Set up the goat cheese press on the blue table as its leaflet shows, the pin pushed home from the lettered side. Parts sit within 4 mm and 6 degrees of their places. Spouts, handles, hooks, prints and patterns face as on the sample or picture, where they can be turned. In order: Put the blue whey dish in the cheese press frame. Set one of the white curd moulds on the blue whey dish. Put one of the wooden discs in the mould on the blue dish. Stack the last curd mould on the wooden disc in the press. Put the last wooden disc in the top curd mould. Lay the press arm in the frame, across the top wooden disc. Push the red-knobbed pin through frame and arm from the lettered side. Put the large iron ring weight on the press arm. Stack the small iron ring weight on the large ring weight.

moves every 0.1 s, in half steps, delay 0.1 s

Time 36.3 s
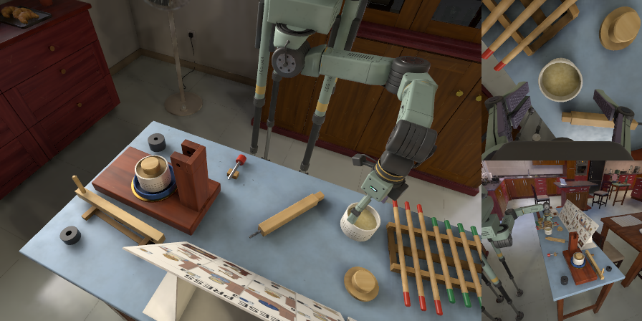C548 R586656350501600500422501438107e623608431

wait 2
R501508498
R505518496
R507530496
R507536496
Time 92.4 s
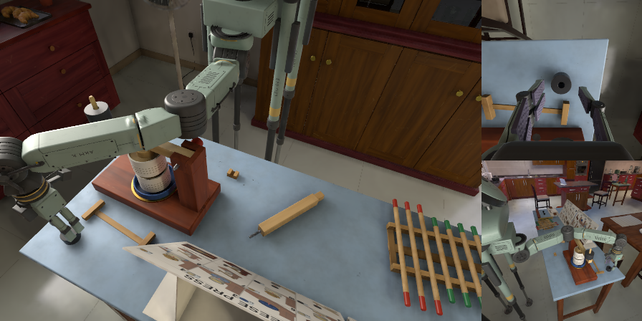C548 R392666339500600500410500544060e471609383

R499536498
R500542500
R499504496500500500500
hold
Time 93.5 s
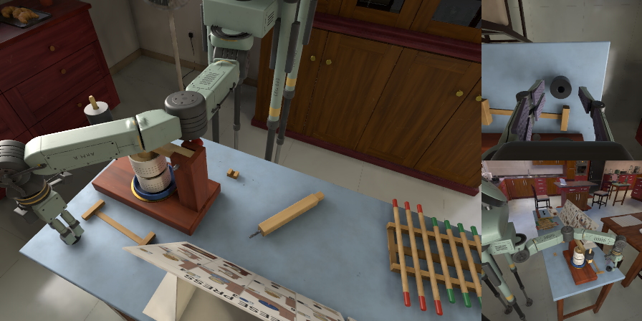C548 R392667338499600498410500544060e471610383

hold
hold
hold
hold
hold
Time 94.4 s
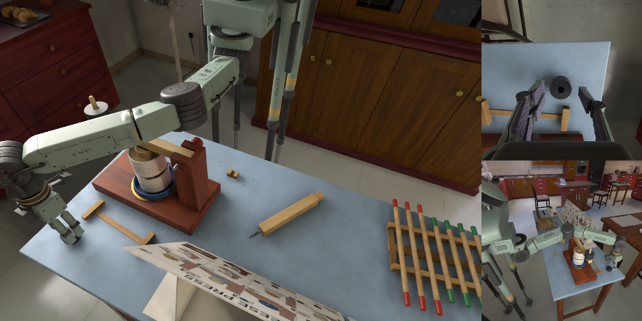C548 R392667338500600498410500544060e470604384

Re486456517
Re482458518
Re481460520
Re479464521
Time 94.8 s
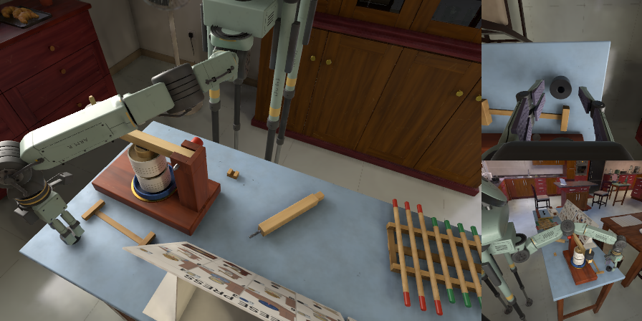C548 R392667338499600498410500544060e467595388

Re477468521
Re476470524
Re474472525
Re473476523
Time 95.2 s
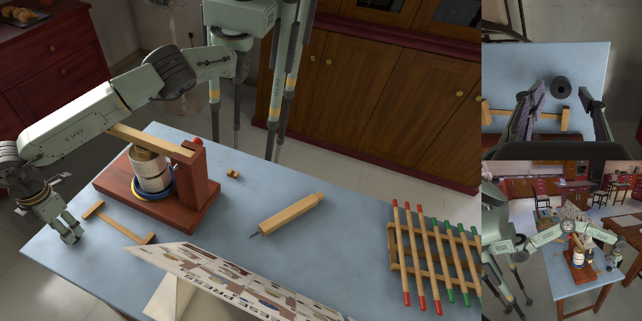C548 R392667338499600498410500544060e463588392

hold
hold
hold
R500500500
hold
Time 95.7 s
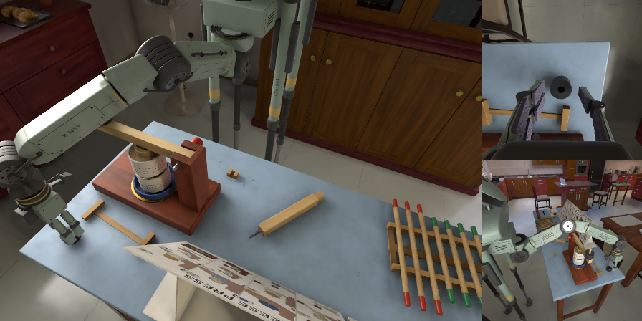C548 R392667338499600498410500544060e459584395

R500500500500500500470
R502506501
R503514503502500499500
R503522503504500499500
R502526501e503520489
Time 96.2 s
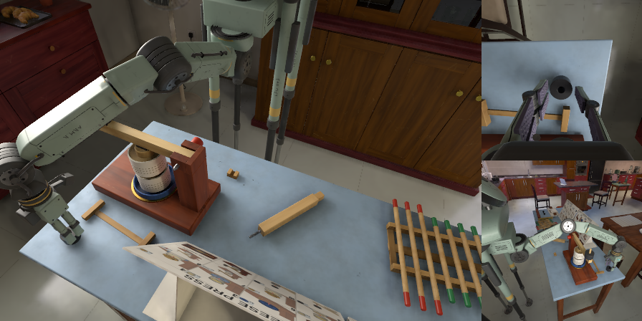C548 R392669338500600499410500544044e459585395

R501528502e507520488
R501534502e504520486
R501536502
hold
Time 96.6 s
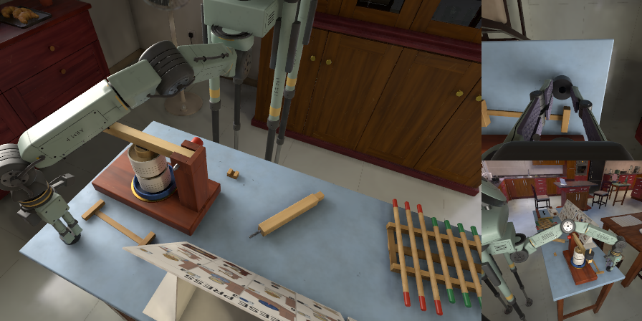C548 R392669338500600499410500544031e460587394

hold
R499524502
R499512502e510512491
R499500502e515512487
R500490500502500499530e514510492
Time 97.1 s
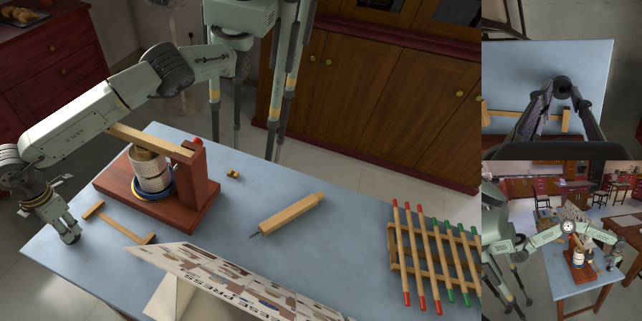C548 R392669338500600499410500544031e461588393

R500486500e507504496
hold
hold
hold
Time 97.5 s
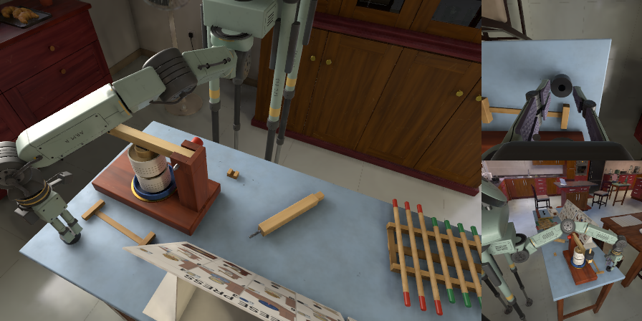C548 R392667338500600500410500544045e463589392

hold
R500502500
R500514500
R500524500
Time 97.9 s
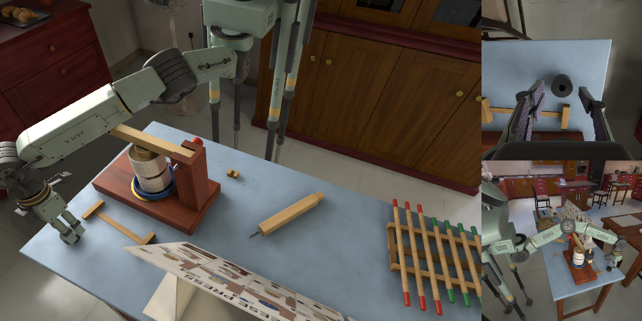C548 R392667338500600500410500544061e463589392

R500530500e508518491
R500526500e509520489
R500518500
hold
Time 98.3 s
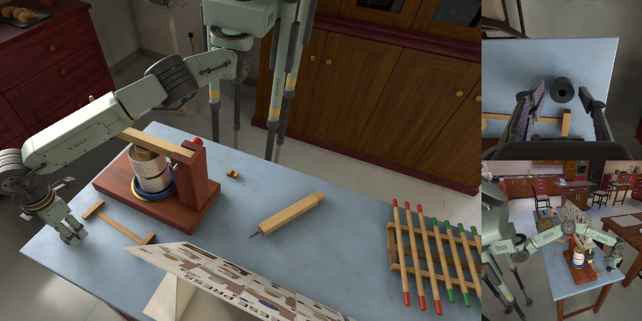C548 R392673338500600500410500544061e464592390

hold
R500500500500500500470
hold
hold
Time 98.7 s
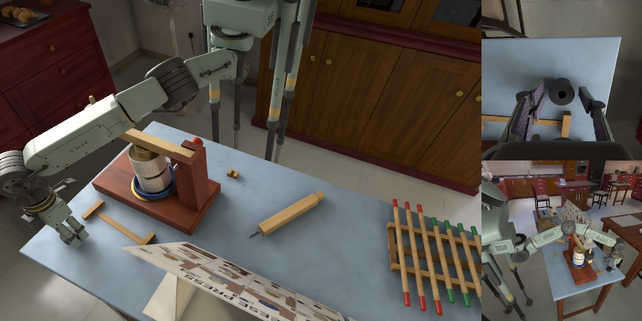C548 R392674338500600500410500544060e464593390

hold
hold
hold
hold
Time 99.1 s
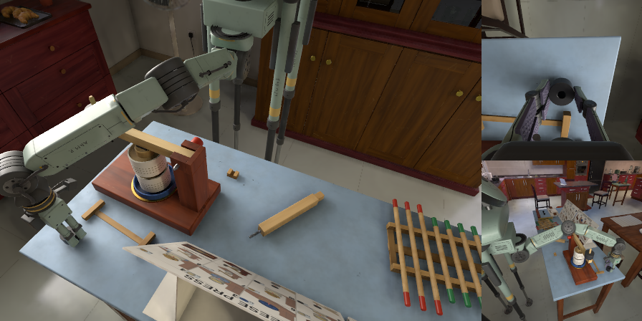C548 R392674338500600500410500544042e464593390

hold
hold
hold
hold
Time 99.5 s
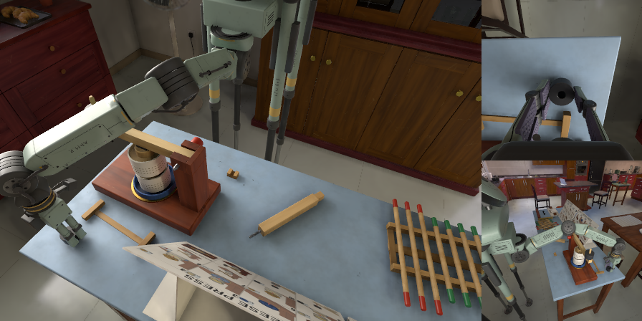C548 R392674338500600500410500544041e464593390

hold
R499500498
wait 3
R498488501e506502498
R498474501e512500498
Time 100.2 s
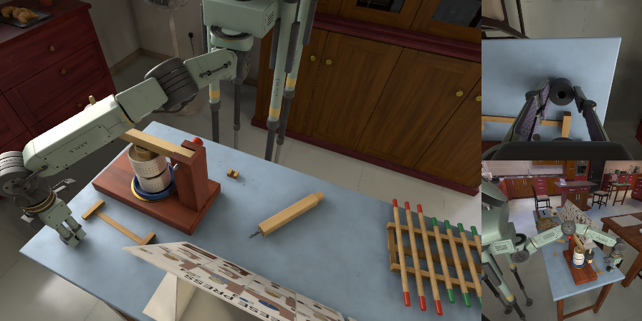C548 R392674338500600500410500544041e464593390

R500450500e516496497
R503430503e518492497
R505412511e524486497
R509402522e532482497
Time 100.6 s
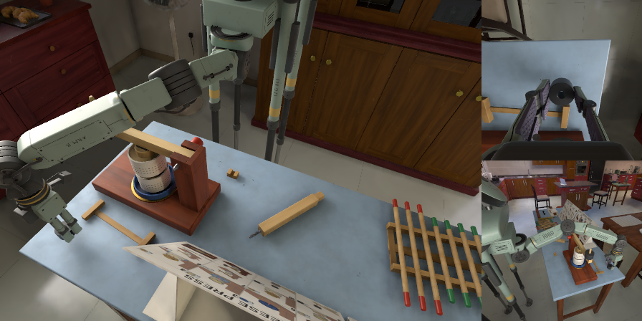C548 R392664338500600500410500544041e466593389

R513396538e541478496
R519402549e544480495
R522402554e542472500
R522402558e539470505
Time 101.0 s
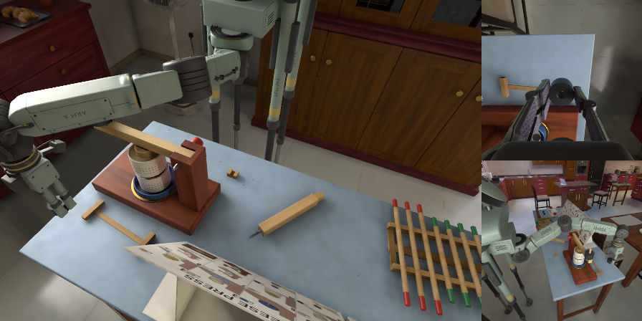C548 R395644346500600499410500544041e475588388

R522404560e533470507
R522404560
R522406560e523466514
R523406562e520472513
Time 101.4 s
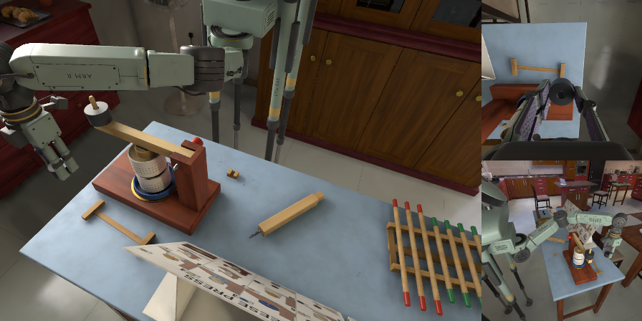C548 R400623358500600499410500544041e483581389

R526410565
R528414573
R530426581e524478511
R532436584e526486509
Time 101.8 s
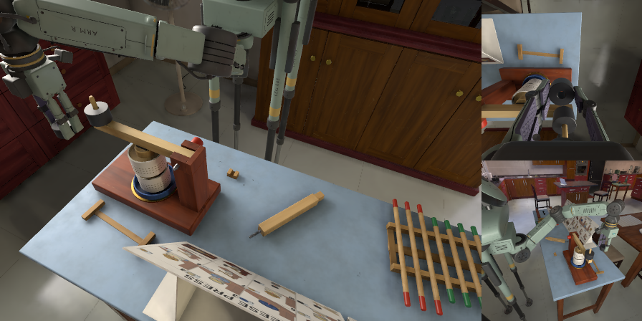C548 R405604371500600499410500543041e488573393

R530452579
R526466572
R517488549
R510508526
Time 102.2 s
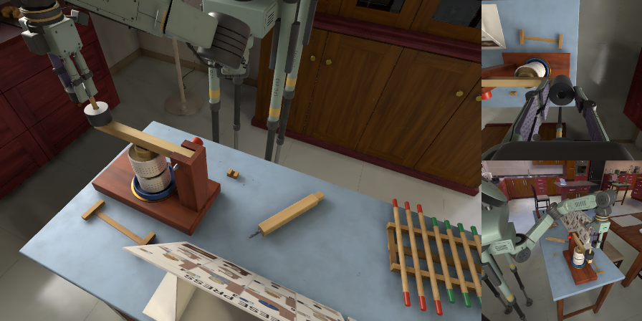C548 R411594388500600499410500544041e494570395

R503514510
hold
R499500502
hold
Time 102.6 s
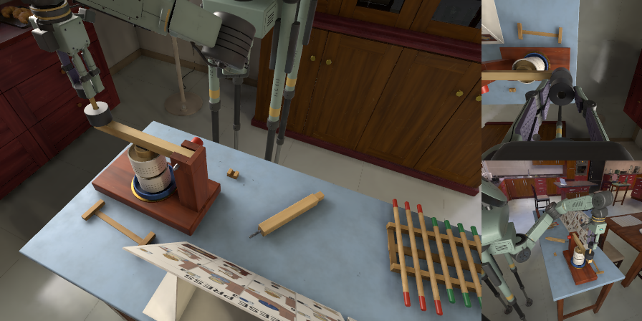C548 R413595391500600500410500544041e495570395

hold
R501508502
R501518504
R501522502
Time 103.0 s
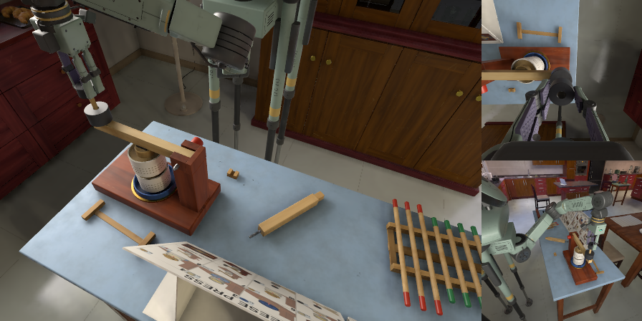C548 R413596392500600500410500544041e496570395

R502524499
R504530499
R504536499
R502532499
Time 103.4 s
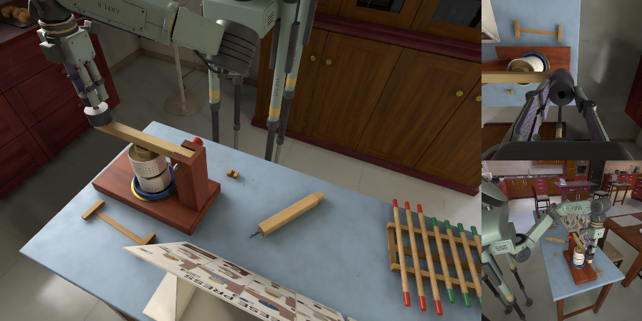C548 R413603392500600500410500544041e497573393

R502524499500500500515
R502512499
hold
hold
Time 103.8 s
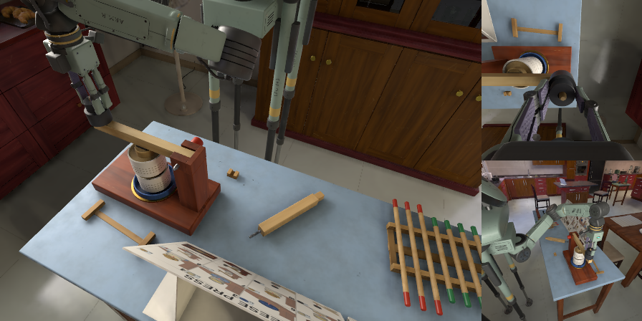C548 R413607392500600500410500544049e499575392

hold
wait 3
R500490500500500500515
R500480500
R501464502
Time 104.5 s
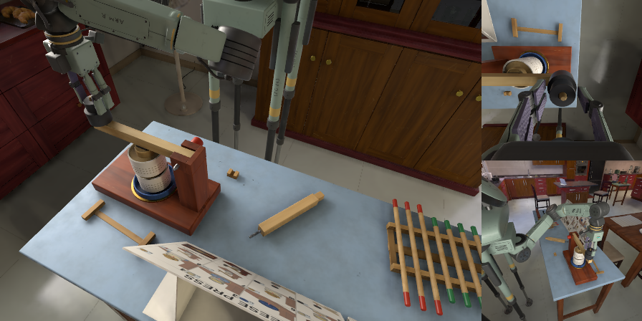C548 R414606391500600500410500544057e499575392

R506456507e498476515
R520462519
R537476533
R552488547
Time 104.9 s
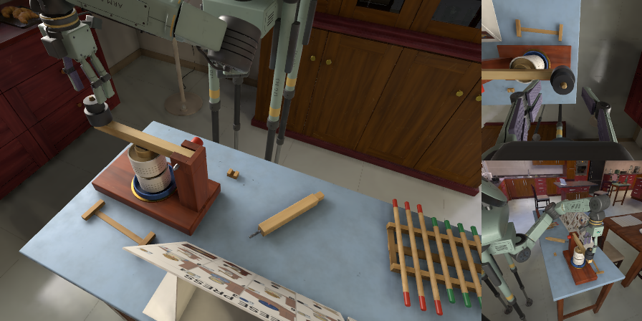C548 R415598393500600500410500544071e499571394

R558496556
R555500552
R546502543
R534500530e532496509
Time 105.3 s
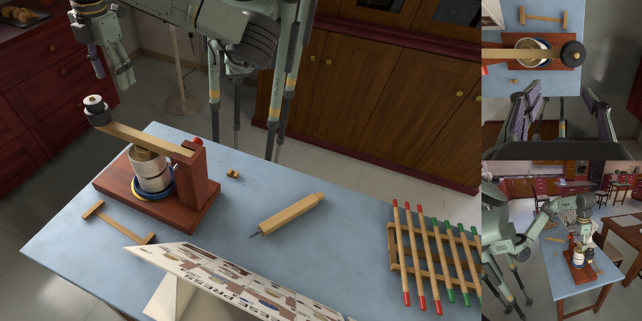C548 R427597404500600499410500544071e510570396

R523500520
R510500512
hold
hold
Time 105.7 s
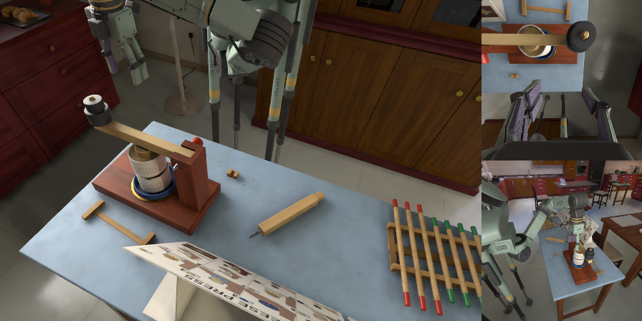C548 R432597409500600499410500544071e515569397

hold
hold
hold
hold
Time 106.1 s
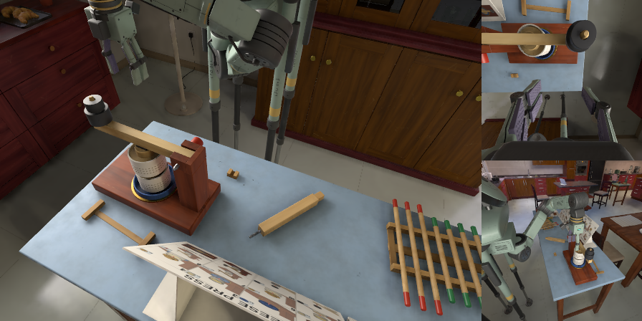C548 R432597409500600500410500544071e515569397

hold
hold
hold
hold
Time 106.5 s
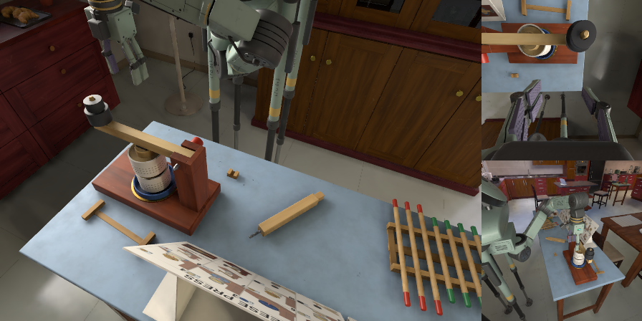C548 R432597409500600500410500544071e515570397

hold
hold
hold
hold
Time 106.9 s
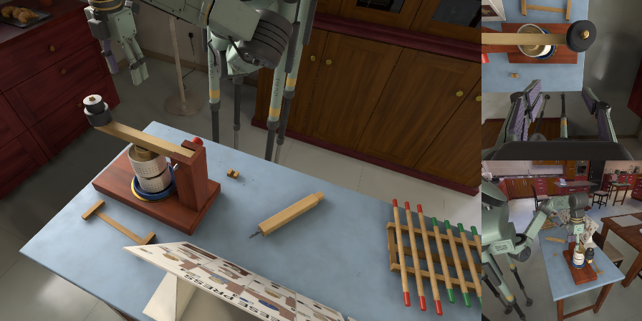C548 R432597409500600500410500544071e515570397

done
